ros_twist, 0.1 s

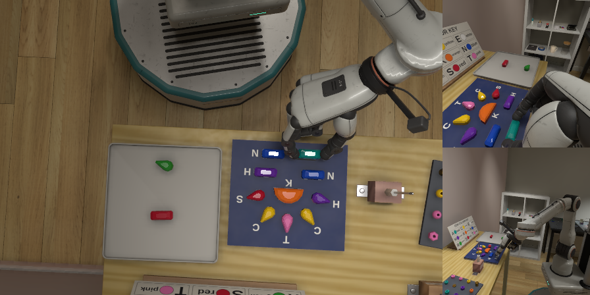R 547 132 50, 52 -10 -85, -18 -98 0, 22, tips 21 36 177, 21 96 178, 9 64 89, -15 61 80, -31 59 73. Base. Camera 579 -42 1011, -7 1 -100, 15 99 0

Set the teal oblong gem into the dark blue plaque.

twist: {linear: {x: 0.010, y: -0.002, z: -0.020}, angular: {x: 0.00, y: 0.00, z: 0.00}}
gripper: {position: 0.007}
thumb: {thumb_x: 0.000, thumb_y: 0.000, thumb_z: 0.000}
index: {index_x: 0.000, index_y: 0.000, index_z: 0.000}
middle: {middle_x: 0.000, middle_y: 0.000, middle_z: 0.000}
ring: {ring_x: 0.000, ring_y: 0.000, ring_z: 0.000}
little: {little_x: 0.000, little_y: 0.000, little_z: 0.000}
cmd_vel: {linear: {x: 0.000, y: 0.000}, angular: {z: 0.00}}
